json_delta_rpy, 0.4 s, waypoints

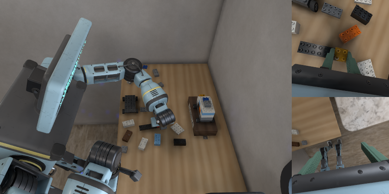R 377 -211 295, 0 0 -100, 0 -100 0, 110. L 533 239 40, -12 48 -87, 97 25 1, 31. Base. Camera 502 -498 1066, -4 67 -74, 100 6 0

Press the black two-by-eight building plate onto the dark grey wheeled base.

{"right": {"position": {"x": -0.3, "y": 0.4, "z": 0.3}}, "left": {"position": {"x": 0.4, "y": -0.6, "z": -3.3}, "rotation": {"roll": 2.0, "pitch": 1.3, "yaw": -0.6}, "grip": 0.00}, "base": {"forward": -0.3, "left": 0.4, "turn_left": 0.0}}
